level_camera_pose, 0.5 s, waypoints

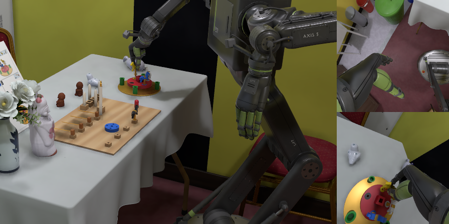R -95 809 2285, 4 100 -3, -50 4 86, 1, tips 15 33 124, 18 53 126, 7 45 62, -10 43 56, -22 42 51. L 264 606 1358, 38 83 42, 55 -56 62, 96, tips 15 12 123, 21 -106 124, 4 -106 125, -13 -107 122, -28 -104 102. Base. Camera 1635, 2 41 91, 100 -6 0
R476702821504600497450504586001t500500500i500500500m500500500r500500500l500500500 L566651590538583542555444562096t500500500i500500500m500500500r500500500l500500500 B500500500

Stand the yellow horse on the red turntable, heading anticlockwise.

R475702820504600505475496597000t502514496i501486494
